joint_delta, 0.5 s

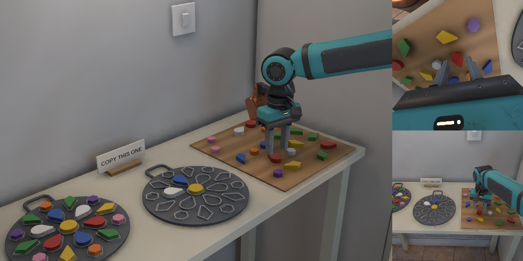R joints -19 -1 107 0 73 30, 605 187 48, 0 0 -100, 19 98 0, 40. Camera -45 1062 597, 67 -61 -42, -68 -74 -2

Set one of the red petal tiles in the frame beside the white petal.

R498502513496483498500
